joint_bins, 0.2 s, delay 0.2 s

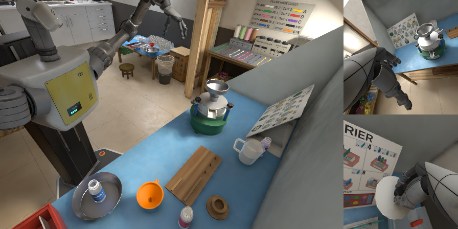R joints 92 116 -100 115 65 -70 83, 480 -686 1002, 0 0 -100, 52 -86 0, 19, tips 16 32 134, 26 68 135, 7 68 135, -11 46 60. L joints -28 93 76 115 102 -98 24, 385 554 1197, 0 0 -100, -100 0 0, 104, tips 9 10 133, 25 -112 135, 7 -113 135, -11 -113 131. Torso joints 611. Base. Camera 675 -455 1464, -19 74 -65, 95 30 7

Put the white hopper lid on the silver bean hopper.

128 127 129 129 128 126 129 12 128 128 128 128 128 128 128 128 128 128 128 128 127 128 126 126 127 130 126 255 128 128 128 128 128 128 128 128 128 128 128 128 128 136 144 128
